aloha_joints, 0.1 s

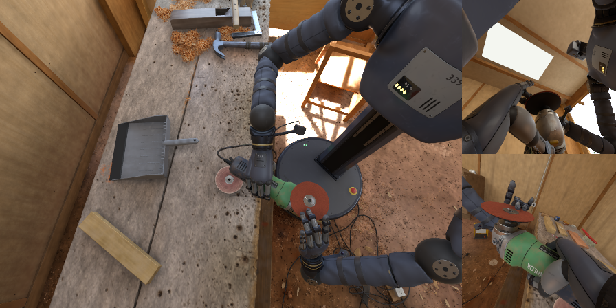R joints 15 37 -31 118 51 -52 10, 473 -75 119, 5 41 -91, 79 54 29, 27, tips 22 26 121, 18 74 124, 3 61 123, -12 66 121, -28 69 109. L joints 49 17 -95 42 31 112 59, 446 42 172, -38 -90 23, -14 -19 -97, 96, tips 11 15 121, 25 -133 108, 4 -88 124, -15 -89 122, -37 -121 89. Torso joints 721. Camera 659 -17 793, -23 -31 -92, -77 63 -1
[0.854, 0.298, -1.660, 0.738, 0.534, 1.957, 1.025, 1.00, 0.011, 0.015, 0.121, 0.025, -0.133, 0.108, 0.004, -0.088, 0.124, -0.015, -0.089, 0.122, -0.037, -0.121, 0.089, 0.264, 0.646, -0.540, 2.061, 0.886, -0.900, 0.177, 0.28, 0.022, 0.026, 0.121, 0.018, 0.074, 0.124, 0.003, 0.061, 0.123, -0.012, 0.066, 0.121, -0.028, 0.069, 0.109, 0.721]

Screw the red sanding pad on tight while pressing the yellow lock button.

[0.845, 0.294, -1.661, 0.734, 0.534, 1.957, 1.024, 1.00, 0.010, 0.014, 0.121, 0.025, -0.133, 0.108, 0.004, -0.087, 0.124, -0.013, -0.087, 0.122, -0.037, -0.121, 0.089, 0.267, 0.655, -0.527, 2.070, 0.928, -0.884, 0.173, 0.12, 0.022, 0.072, 0.098, 0.020, 0.042, 0.114, 0.005, 0.056, 0.120, -0.012, 0.063, 0.120, -0.027, 0.068, 0.109, 0.721]
